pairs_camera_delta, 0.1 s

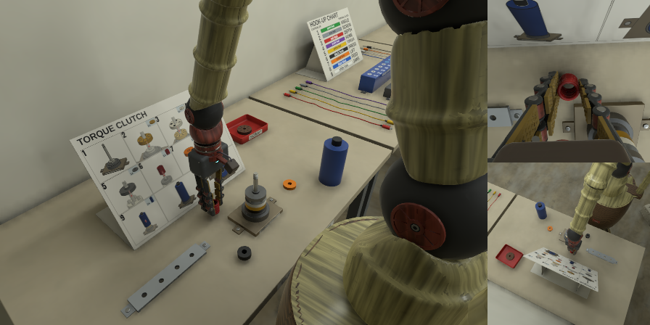R -83 108 856, 1 80 60, 65 -46 60, 29. Base. Camera 638, -2 -80 -60

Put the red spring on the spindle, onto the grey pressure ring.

position x=+10 y=-26 z=-20 rotation rx=-0.1 ry=+0.0 rz=+0.0 grip=-8 | base forward=+0 left=+0 turn_left=+0.0
